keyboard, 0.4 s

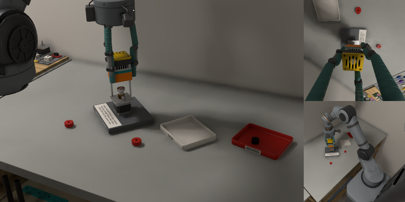R -100 396 946, -1 100 -2, -37 -2 -93, 60. Base. Camera 535, -1 46 89, 100 3 0

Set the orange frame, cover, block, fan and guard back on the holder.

> a1 f4 s2 i1 x10
